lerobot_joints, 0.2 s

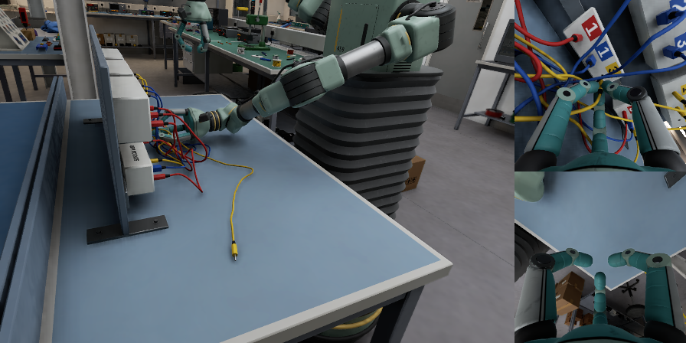R joints 126 41 -127 96 -92 91 -90, 512 -275 230, 0 0 -100, 28 -96 0, 26, tips 0 -21 132, 18 11 133, -18 10 133. L joints 69 -4 -117 64 15 -96 -30, 695 -46 58, 100 6 -5, 5 0 100, 3, tips 0 11 147, 8 -6 147, -6 -6 146. Torso joints 400. Base. Camera 839 827 384, -42 -78 -46, -90 44 8
{"right_j1.pos": 125.9, "right_j2.pos": 41.1, "right_j3.pos": -127.2, "right_j4.pos": 95.9, "right_j5.pos": -92.1, "right_j6.pos": 91.4, "right_j7.pos": -90.3, "right_grip.pos": 18, "right_thumb_x.pos": 0.0, "right_thumb_y.pos": -20.8, "right_thumb_z.pos": 132.1, "right_index_x.pos": 18.1, "right_index_y.pos": 10.7, "right_index_z.pos": 132.6, "right_middle_x.pos": -18.4, "right_middle_y.pos": 10.3, "right_middle_z.pos": 132.6, "left_j1.pos": 68.6, "left_j2.pos": -4.1, "left_j3.pos": -116.8, "left_j4.pos": 64.4, "left_j5.pos": 15.4, "left_j6.pos": -95.7, "left_j7.pos": -29.8, "left_grip.pos": 2, "left_thumb_x.pos": 0.0, "left_thumb_y.pos": 11.0, "left_thumb_z.pos": 147.4, "left_index_x.pos": 8.3, "left_index_y.pos": -5.6, "left_index_z.pos": 147.2, "left_middle_x.pos": -6.2, "left_middle_y.pos": -5.5, "left_middle_z.pos": 146.4, "t1.pos": 400.2, "forward.pos": 0.0, "left.pos": 0.0, "turn_left.pos": 0.0}

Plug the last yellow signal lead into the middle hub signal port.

{"right_j1.pos": 125.9, "right_j2.pos": 41.1, "right_j3.pos": -127.2, "right_j4.pos": 95.9, "right_j5.pos": -92.1, "right_j6.pos": 91.5, "right_j7.pos": -90.3, "right_grip.pos": 19, "right_thumb_x.pos": 0.0, "right_thumb_y.pos": -21.7, "right_thumb_z.pos": 132.1, "right_index_x.pos": 18.0, "right_index_y.pos": 10.6, "right_index_z.pos": 132.7, "right_middle_x.pos": -18.4, "right_middle_y.pos": 10.4, "right_middle_z.pos": 132.5, "left_j1.pos": 69.6, "left_j2.pos": -5.5, "left_j3.pos": -119.0, "left_j4.pos": 60.7, "left_j5.pos": 15.9, "left_j6.pos": -92.3, "left_j7.pos": -29.3, "left_grip.pos": 0, "left_thumb_x.pos": 0.0, "left_thumb_y.pos": -1.0, "left_thumb_z.pos": 141.8, "left_index_x.pos": -5.8, "left_index_y.pos": 3.5, "left_index_z.pos": 138.8, "left_middle_x.pos": 5.1, "left_middle_y.pos": 2.8, "left_middle_z.pos": 139.0, "t1.pos": 400.1, "forward.pos": 0.1, "left.pos": 0.2, "turn_left.pos": 0.0}
